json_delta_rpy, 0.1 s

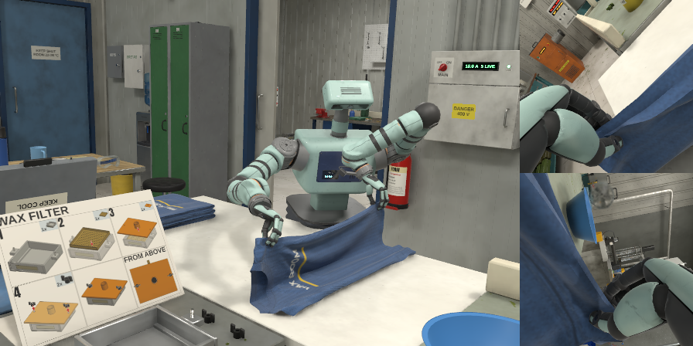R 775 -397 953, 61 -26 -75, 74 54 41, 3, tips 13 33 103, 18 49 105, 3 48 105. L 410 43 948, 8 6 -100, -76 -64 -10, 1, tips 14 -35 102, 18 -48 104, 4 -49 104. Base. Camera 2020 -615 1386, -97 15 -19, 15 99 3

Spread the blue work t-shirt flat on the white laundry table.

{"right": {"position": {"x": 6.3, "y": 5.8, "z": 7.3}, "rotation": {"roll": 0.7, "pitch": -1.4, "yaw": -0.2}, "grip": 0.00}, "left": {"position": {"x": 6.5, "y": 5.7, "z": 7.5}, "rotation": {"roll": 0.5, "pitch": -0.4, "yaw": -0.1}, "grip": 0.00}}
